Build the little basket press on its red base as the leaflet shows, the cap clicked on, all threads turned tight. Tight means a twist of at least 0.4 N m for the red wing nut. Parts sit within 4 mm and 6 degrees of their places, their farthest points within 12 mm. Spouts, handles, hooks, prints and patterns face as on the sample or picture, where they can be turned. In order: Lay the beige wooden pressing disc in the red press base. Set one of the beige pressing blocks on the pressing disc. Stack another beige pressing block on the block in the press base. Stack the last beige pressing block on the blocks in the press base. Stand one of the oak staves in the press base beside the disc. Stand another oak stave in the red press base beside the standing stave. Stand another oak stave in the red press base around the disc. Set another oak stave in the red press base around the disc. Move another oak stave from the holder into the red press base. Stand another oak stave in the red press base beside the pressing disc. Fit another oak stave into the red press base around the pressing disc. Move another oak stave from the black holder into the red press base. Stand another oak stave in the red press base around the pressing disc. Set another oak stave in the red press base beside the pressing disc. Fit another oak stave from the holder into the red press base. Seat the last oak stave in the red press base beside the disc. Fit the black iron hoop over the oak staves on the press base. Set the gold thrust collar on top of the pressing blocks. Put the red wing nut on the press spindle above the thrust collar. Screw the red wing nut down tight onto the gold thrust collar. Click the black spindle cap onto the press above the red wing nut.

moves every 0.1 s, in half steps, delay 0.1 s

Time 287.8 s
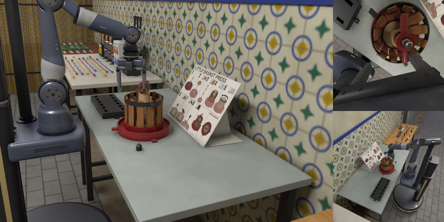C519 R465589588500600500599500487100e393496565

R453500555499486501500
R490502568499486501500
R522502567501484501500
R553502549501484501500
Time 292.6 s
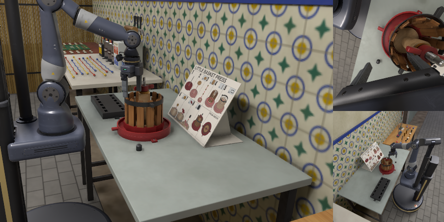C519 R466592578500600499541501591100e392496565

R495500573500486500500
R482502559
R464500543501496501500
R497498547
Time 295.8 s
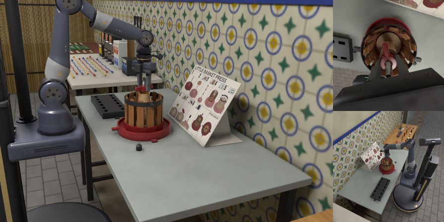C519 R481593596499600499572500430039e408498571

R502500496500516500500
hold
hold
R503500497500502500527
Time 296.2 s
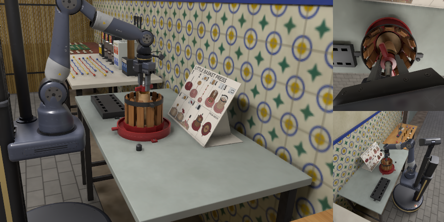C519 R480593596499600499567500426038e408498571

hold
hold
hold
hold
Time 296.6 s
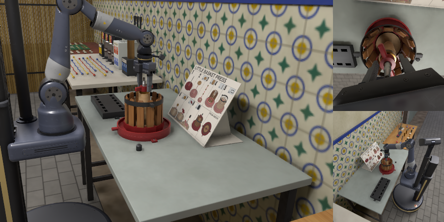C519 R481593595499600499566500425065e409498571

hold
R499494499
R499474499
R499456499501492499500
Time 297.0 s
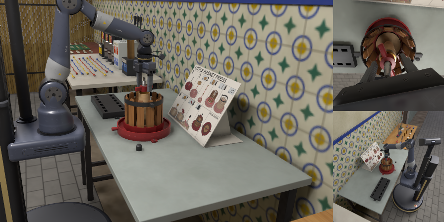C519 R481591595499600499566500425065e408498571

R497466500500458500500
R499486499500422500500
R500500500500406500500
R500500500500402500500
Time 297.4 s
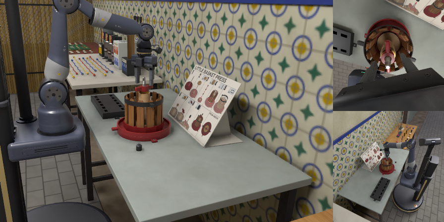C519 R481586595499600499594500465065e406498570

R500500500500402500500
R499500499500402500500
R499500499500402500500
R499498499500402500500
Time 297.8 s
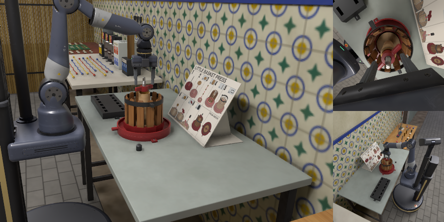C519 R481586595500600499592501538065e406498570

R500500500500404500500
R500500500500402500500
R500500497500402500500
R500498497500402500500
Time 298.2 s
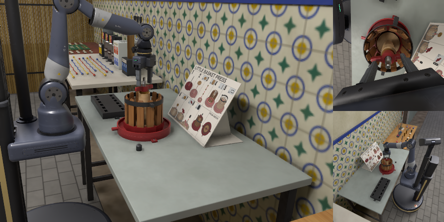C519 R481586595500600499542501591065e406498570

R499498499500402500500
R500502500500408500500
R500514500500444500500
R500524497500480500500
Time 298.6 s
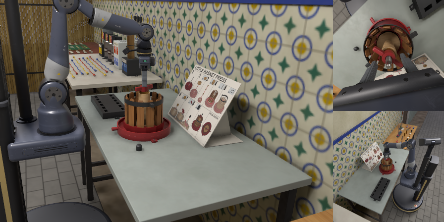C519 R481588595500600499483501599065e406498570

R500528497
R500524500
R497514500
hold
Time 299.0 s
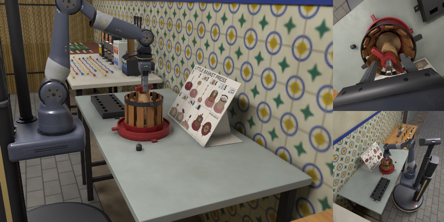C519 R481593595500600499482501598065e408498571

hold
R500498500500500500462
hold
hold
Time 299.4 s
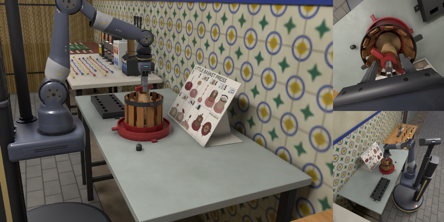C519 R481593595500600499482501598052e408498571

hold
hold
hold
R500500497500504500500
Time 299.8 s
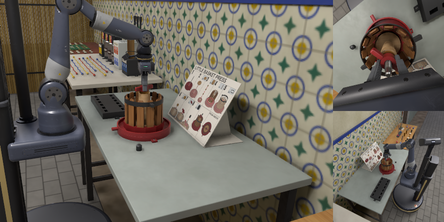C519 R481593596500600499482501598038e408498571

R500500497500520500500
R500500497500538500500
R500500497500540500500
R500500497500530500500
